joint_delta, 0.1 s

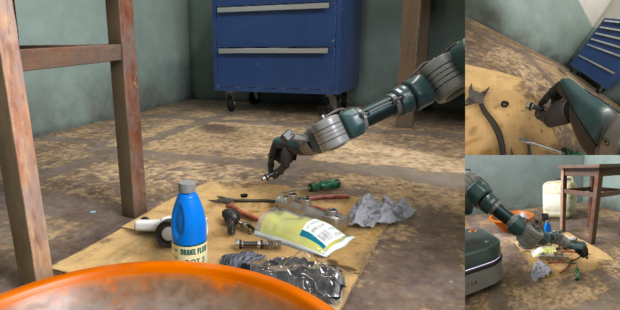R joints 38 36 -61 70 -15 -67 110, 656 -326 67, 39 -22 -89, 55 -72 42, 1, tips 16 36 124, 16 59 125, 6 44 65, -10 42 57, -22 41 52. Torso joints 33. Camera 494 936 424, 21 -95 -24, -98 -21 -2

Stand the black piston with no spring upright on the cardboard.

R509517471518485512436499t502507498i501494498m500500500r500500500l501500500
